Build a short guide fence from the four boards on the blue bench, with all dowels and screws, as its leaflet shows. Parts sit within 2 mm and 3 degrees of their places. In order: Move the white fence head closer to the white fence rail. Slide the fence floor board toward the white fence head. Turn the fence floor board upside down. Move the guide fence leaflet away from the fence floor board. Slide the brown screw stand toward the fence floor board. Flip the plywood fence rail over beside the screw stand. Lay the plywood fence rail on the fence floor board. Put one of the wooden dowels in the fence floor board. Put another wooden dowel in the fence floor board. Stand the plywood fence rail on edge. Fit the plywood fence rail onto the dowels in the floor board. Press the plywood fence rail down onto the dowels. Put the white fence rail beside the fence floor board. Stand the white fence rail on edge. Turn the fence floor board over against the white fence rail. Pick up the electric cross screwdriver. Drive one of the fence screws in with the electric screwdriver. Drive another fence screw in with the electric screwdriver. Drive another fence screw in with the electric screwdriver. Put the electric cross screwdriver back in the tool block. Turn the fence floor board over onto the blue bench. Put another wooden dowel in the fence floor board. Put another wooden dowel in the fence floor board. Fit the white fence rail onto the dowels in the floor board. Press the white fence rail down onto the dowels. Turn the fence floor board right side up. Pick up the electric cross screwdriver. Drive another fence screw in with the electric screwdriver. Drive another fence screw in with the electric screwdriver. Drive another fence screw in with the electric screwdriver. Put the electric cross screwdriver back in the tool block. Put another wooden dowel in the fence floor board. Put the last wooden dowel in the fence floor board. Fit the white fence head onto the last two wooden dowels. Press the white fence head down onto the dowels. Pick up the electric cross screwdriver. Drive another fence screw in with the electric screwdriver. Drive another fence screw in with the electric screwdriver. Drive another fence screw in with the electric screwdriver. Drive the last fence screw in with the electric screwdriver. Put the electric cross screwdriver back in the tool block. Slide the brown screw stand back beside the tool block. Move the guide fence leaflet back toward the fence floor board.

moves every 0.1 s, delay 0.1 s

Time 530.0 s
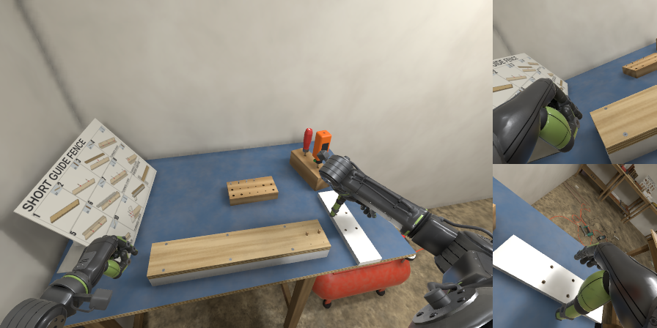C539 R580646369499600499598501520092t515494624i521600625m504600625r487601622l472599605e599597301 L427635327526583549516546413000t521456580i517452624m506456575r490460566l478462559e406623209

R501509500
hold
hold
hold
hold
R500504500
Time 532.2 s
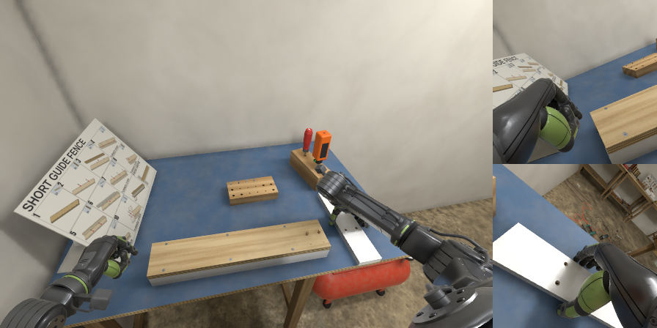C539 R582660371499600499598501520081t515499624i521594625m504594625r487597622l472595607e595602300 L427635327526583549516546413000t521456580i517452624m506456575r490460566l478462559e406623209

Rt500505500m500495500r500496500l500496502
Rt500505500i500495500m500495500r500496500l500496501
Rt500505500i500494500m500495500r500496500l500495501
Rt500505500m500495500r500496500l500494500
Rt500510500i500494500m500497500r500491500
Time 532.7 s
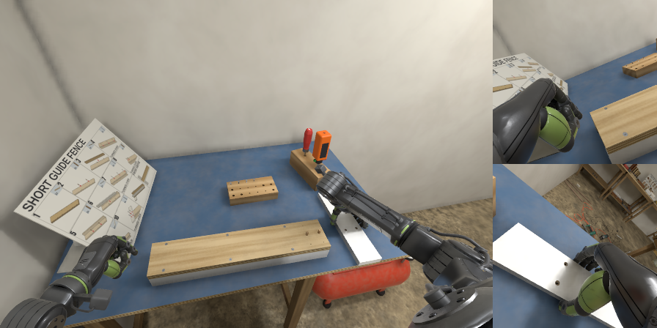C539 R582660371500600499598501520068t515504624i521587625m504587625r488591622l472588609e595602300 L427635327526583549516546413000t521456580i517452624m506456575r490460566l478462559e406623209

Rt502536495i499482499m500491499
Rt505557483i499470495m500485498
Rt506563477i499466493m500482497r500492499
Rt506563475i499463492m501479496r501491499l500497500
Ri499462491
hold
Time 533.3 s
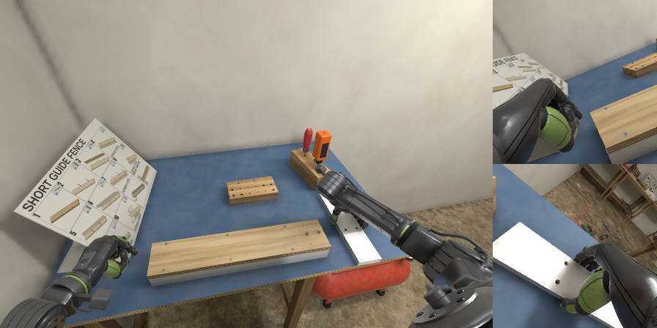C539 R582660371499600499598501520063t516508625i521586625m504586625r487586622l472583609e595602300 L427635327526583549516546413000t521456580i517452624m506456575r490460566l478462559e406623209

hold
R500493499
R500486499
R499477499
R497469499
R496459499
